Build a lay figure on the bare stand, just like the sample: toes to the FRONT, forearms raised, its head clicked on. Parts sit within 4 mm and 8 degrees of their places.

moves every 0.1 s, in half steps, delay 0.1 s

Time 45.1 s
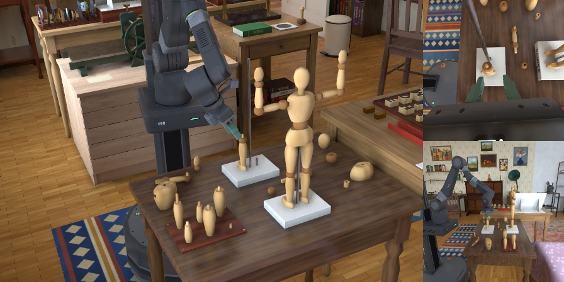C527 R511681604544587523547500412039e478559652

R445498391500514500515
R447510387500514500500
R452524389500516500503
R462544392500518500500
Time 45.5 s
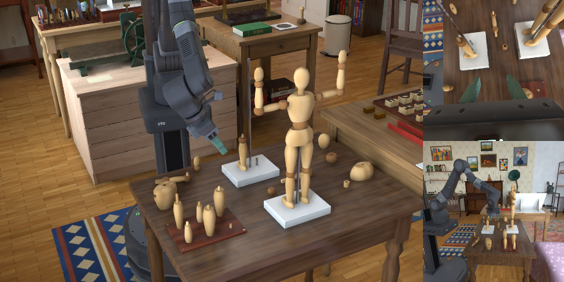C527 R500681580546586519538500407056e472567640

R472560399498516499500
R481568414498514499500
R490566433498512499500
R499554458
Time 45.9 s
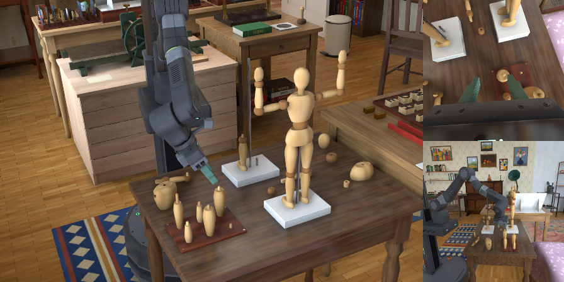C527 R494694559548586514527500404056e469582625

R505538481498504501500
R505518495
hold
hold
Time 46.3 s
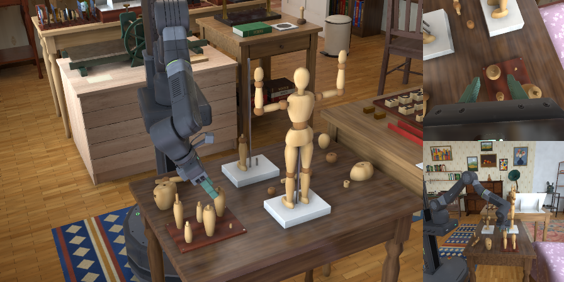C527 R495700555548587512525500403056e469589620

hold
hold
R503500503
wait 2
R499502502
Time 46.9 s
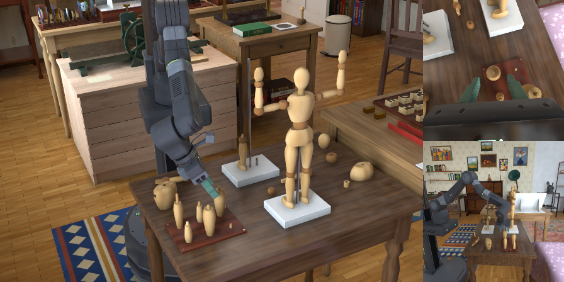C527 R495700555548587512525500403056e469589620

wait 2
R505510504
R511522505
R517532505
R519536505501500498500
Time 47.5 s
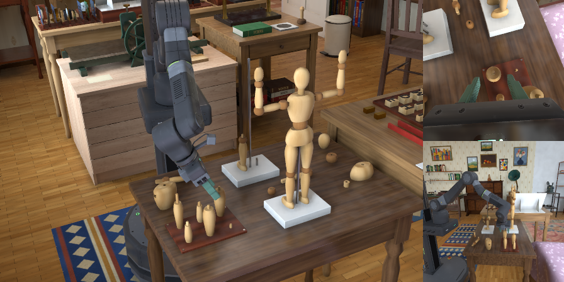C527 R496702555548587512525500403056e470590619

R519534507
R515528506500500500474
R509516505
hold
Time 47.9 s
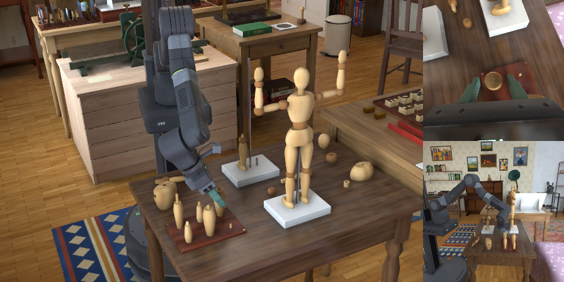C527 R500709556549586512525500403056e472594617

hold
hold
R500486500
R499466502
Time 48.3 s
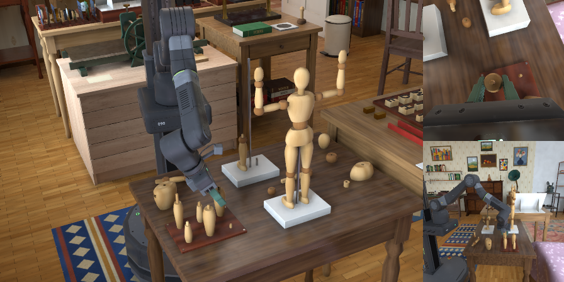C527 R500710556549586512525500403034e473595617

R501440511
R502418523
R505404543
R507400564
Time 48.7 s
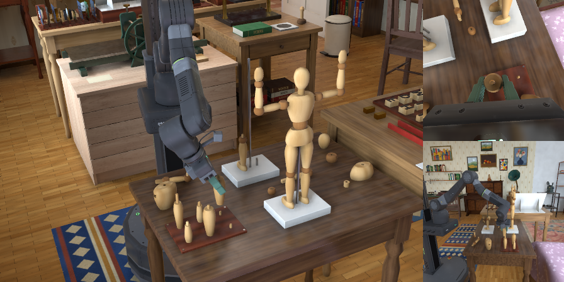C527 R501698558549586512524500403034e472586622

R510404584
R511410594
R514422604
R519434609
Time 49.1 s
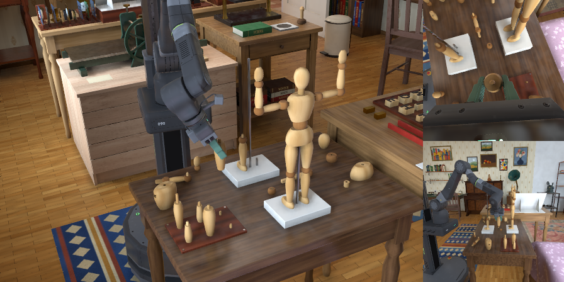C527 R502677575549587511524499403034e471567640

R532450615
R547466615
R557490607
R561510592
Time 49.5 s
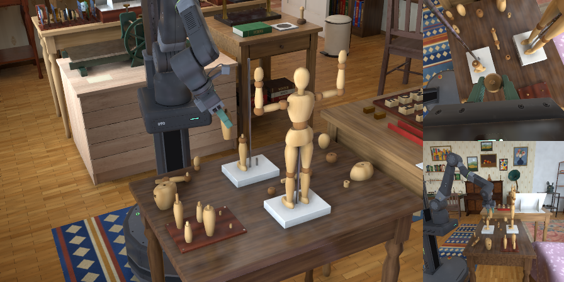C527 R509666599549587512524499403034e472553661

R550522566
R533526538
R514520518
R502510507
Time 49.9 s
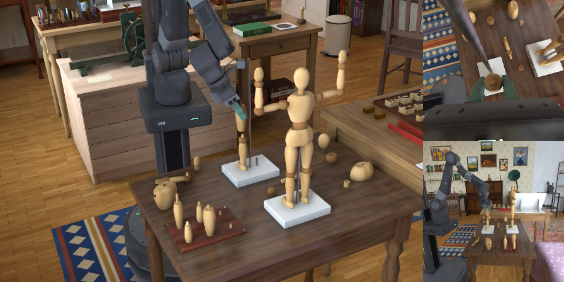C527 R520669613549587512524500403034e476550668

R499502502
hold
R499502502500500500490
R499504502
R499508502
